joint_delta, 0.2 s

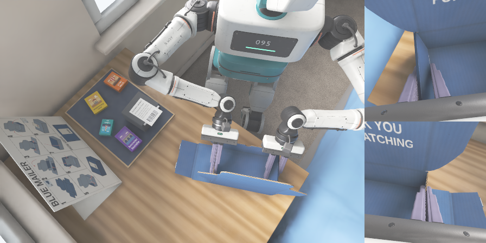R joints 98 26 -116 120 -151 78 -70, 551 -79 48, 81 2 -58, 2 -100 -1, 2. L joints 71 40 -81 120 -141 88 -102, 525 140 23, 62 2 -79, 1 -100 -2, 24. Torso joints 240. Base. Camera 712 -122 932, -35 -12 -93, -21 98 -5

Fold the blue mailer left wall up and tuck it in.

R498497497491512501496498 L501504502501502499497490 B500500500
